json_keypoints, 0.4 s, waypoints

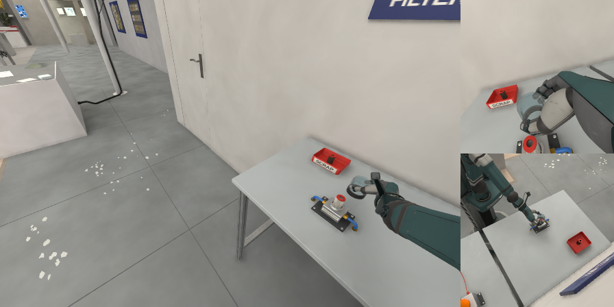R 603 28 168, 60 54 -59, 67 -74 0, 49, tips 16 11 124, 21 75 125, 4 75 126. Base. Camera 16 215 626, 69 39 -61, 49 -87 0
{"arm": {"points": [531.7, -36.9, 239.3, 580.2, 53.5, 168.0, 626.5, 2.3, 168.1], "thumb": [15.5, 10.8, 124.2], "index": [21.3, 74.7, 125.4], "middle": [4.3, 75.0, 125.5]}, "base": [0.0, 0.0, 0.000]}

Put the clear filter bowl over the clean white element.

{"arm": {"points": [518.9, -5.0, 217.6, 566.5, 83.2, 146.3, 605.6, 45.4, 146.4], "thumb": [16.2, 22.2, 123.4], "index": [21.1, 67.4, 124.2], "middle": [4.4, 70.3, 124.5]}}
